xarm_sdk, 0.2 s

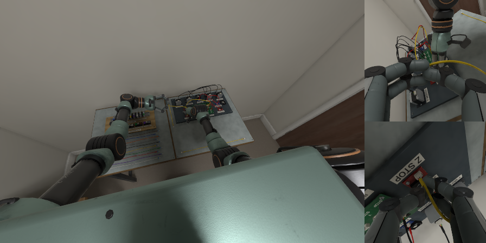R 624 -170 46, 54 14 -83, 44 79 42, 0, tips 0 3 142, 12 4 147, -12 2 146. L 607 -37 218, 0 -95 -31, -77 20 -61, 0, tips 0 5 129, 12 -3 131, -12 -3 131. Base. Camera 121 -13 812, 50 -11 -86, -22 -98 0
right.set_servo_cartesian([623.9, -170.3, 46.0, 153.3, 21.2, 140.5])
right.set_gripper_position(0)
right.move_thumb(0.0, 3.2, 141.7)
right.move_index(11.5, 3.8, 146.6)
right.move_middle(-11.5, 1.8, 145.7)
left.set_servo_cartesian([606.9, -37.2, 217.9, -116.9, -46.8, -159.8])
left.set_gripper_position(0)
left.move_thumb(0.0, 5.1, 129.5)
left.move_index(11.5, -3.0, 130.6)
left.move_middle(-11.5, -3.4, 130.8)
base.move(0.0, 0.0, 0.0)

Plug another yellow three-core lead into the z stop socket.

right.set_servo_cartesian([620.3, -172.1, 45.7, 153.8, 21.1, 140.8])
right.move_thumb(0.0, 13.2, 136.7)
right.move_index(11.5, -12.2, 139.6)
right.move_middle(-11.5, -10.2, 139.7)
left.set_servo_cartesian([606.4, -38.3, 217.8, -117.0, -46.8, -159.8])
left.set_gripper_position(4)
left.move_thumb(0.0, -9.3, 118.1)
left.move_index(11.5, 9.1, 122.6)
left.move_middle(-11.5, 8.8, 122.3)
base.move(-0.1, -0.1, 0.0)
